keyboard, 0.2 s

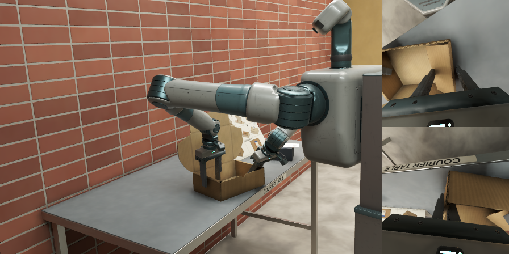R 248 587 1714, -38 77 51, -80 0 -60, 9. L 53 560 1576, -2 98 19, -80 10 -59, 68. Base. Camera 624, -1 20 98, 100 6 0

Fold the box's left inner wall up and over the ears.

R> x5 L> a3 f6 s4 i5 j6 x1
